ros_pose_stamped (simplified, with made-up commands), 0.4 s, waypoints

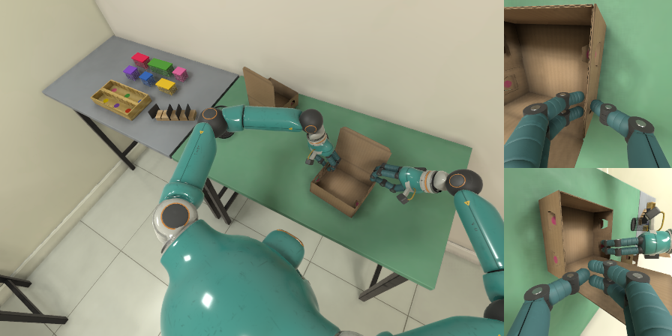R 528 -92 1020, 1 76 -65, -2 65 76, 0, tips 0 -6 140, 12 8 143, -12 8 143. L 527 74 955, 12 -28 -95, 2 96 -28, 7, tips 0 12 143, 12 -13 145, -12 -13 145. Base. Camera 9 -126 1811, 35 41 -84, 62 -77 -13
right_pose: {position: {x: 0.5284, y: -0.0920, z: 1.0201}, orientation: {x: -0.008, y: 0.909, z: 0.417, w: 0.008}}
right_gripper: {position: 0.0000}
right_thumb: {thumb_x: 0.0000, thumb_y: -0.0061, thumb_z: 0.1403}
right_index: {index_x: 0.0115, index_y: 0.0081, index_z: 0.1429}
right_middle: {middle_x: -0.0115, middle_y: 0.0081, middle_z: 0.1429}
left_pose: {position: {x: 0.5265, y: 0.0744, z: 0.9547}, orientation: {x: 0.000, y: 0.988, z: -0.144, w: 0.060}}
left_gripper: {position: 0.0074}
left_thumb: {thumb_x: 0.0000, thumb_y: 0.0115, thumb_z: 0.1431}
left_index: {index_x: 0.0115, index_y: -0.0129, index_z: 0.1447}
left_middle: {middle_x: -0.0115, middle_y: -0.0129, middle_z: 0.1449}
base: {forward: 0.0000, left: 0.0000, turn_left: 0.000}

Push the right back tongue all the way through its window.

right_pose: {position: {x: 0.5296, y: -0.1000, z: 0.9825}, orientation: {x: -0.014, y: 0.957, z: 0.289, w: 0.036}}
right_gripper: {position: 0.0160}
right_thumb: {thumb_x: 0.0000, thumb_y: -0.0168, thumb_z: 0.1453}
right_index: {index_x: 0.0115, index_y: 0.0163, index_z: 0.1462}
right_middle: {middle_x: -0.0115, middle_y: 0.0163, middle_z: 0.1462}
left_pose: {position: {x: 0.5267, y: 0.0743, z: 0.9530}, orientation: {x: -0.001, y: 0.988, z: -0.144, w: 0.059}}
left_gripper: {position: 0.0165}
left_thumb: {thumb_x: 0.0000, thumb_y: 0.0176, thumb_z: 0.1453}
left_index: {index_x: 0.0115, index_y: -0.0159, index_z: 0.1463}
left_middle: {middle_x: -0.0115, middle_y: -0.0162, middle_z: 0.1467}
base: {forward: 0.0000, left: 0.0000, turn_left: 0.001}
